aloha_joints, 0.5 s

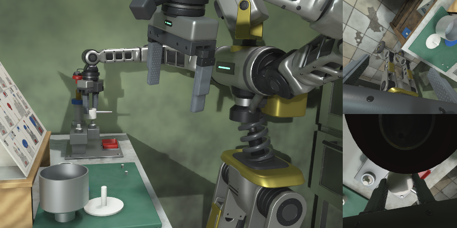R joints 104 70 -109 79 95 -85 49, 459 -472 163, 1 -1 -100, -64 -76 0, 45. L joints 146 72 -124 93 -58 104 -136, 380 375 351, 0 -25 -97, 34 -91 24, 110. Torso joints 474. Base. Camera 544 894 416, -29 -94 -19, -96 29 4
[2.557, 1.251, -2.170, 1.629, -1.017, 1.812, -2.382, 1.00, 1.818, 1.213, -1.898, 1.386, 1.663, -1.485, 0.856, 0.41, 0.474, 0.000, 0.000, 0.000]

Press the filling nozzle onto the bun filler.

[2.557, 1.251, -2.170, 1.629, -1.017, 1.812, -2.382, 1.00, 1.785, 1.227, -1.902, 1.419, 1.659, -1.450, 0.876, 0.31, 0.474, 0.000, 0.000, 0.000]
